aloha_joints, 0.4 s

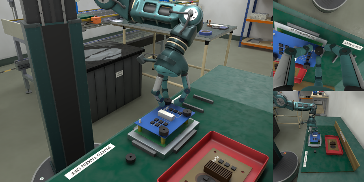R joints -33 29 55 -36 -102 -65, 466 177 83, 0 0 -100, -12 99 0, 36, tips 0 -27 152, 24 14 152, -22 12 152. Torso joints 825. Base. Camera 928 -242 428, -75 49 -46, 55 84 0
[-0.584, 0.502, 0.958, -0.632, -1.774, -1.136, 0.24, 0.000, -0.027, 0.152, 0.024, 0.014, 0.152, -0.022, 0.012, 0.152, 0.825, 0.000, 0.000, 0.000]

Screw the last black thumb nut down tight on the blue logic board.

[-0.581, 0.487, 1.031, -0.642, -1.816, -1.176, 0.25, 0.000, -0.027, 0.152, 0.024, 0.014, 0.152, -0.023, 0.013, 0.152, 0.825, 0.000, 0.000, 0.000]
